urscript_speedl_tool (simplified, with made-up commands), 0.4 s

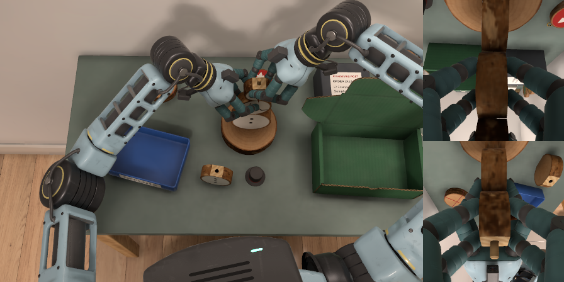R 107 756 409, -49 87 -2, 5 0 -100, 19, tips 19 -17 130, 19 19 131, -19 18 131, -19 -17 130. L 84 822 408, 66 75 1, -2 0 100, 19, tips 19 16 131, 19 -19 131, -19 -18 131, -19 17 131. Base. Camera 975, 1 93 36, 100 -1 0

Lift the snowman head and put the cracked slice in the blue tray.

right: speedl(in_tool([-0.052, 0.001, -0.089, 0.00, 0.00, 0.00]), a=5)
right: rq_move(246)
right: set_thumb([0.000, 0.000, 0.000])
right: set_index([0.000, 0.000, 0.000])
right: set_middle([0.000, 0.000, 0.000])
right: set_ring([0.000, 0.000, 0.000])
left: speedl(in_tool([0.000, 0.000, 0.000, 0.00, 0.00, 0.00]), a=5)
left: rq_move(245)
left: set_thumb([0.000, 0.000, 0.000])
left: set_index([0.000, 0.000, 0.000])
left: set_middle([0.000, 0.000, 0.000])
left: set_ring([0.000, 0.000, 0.000])
set_base([0.000, 0.000, 0.000])
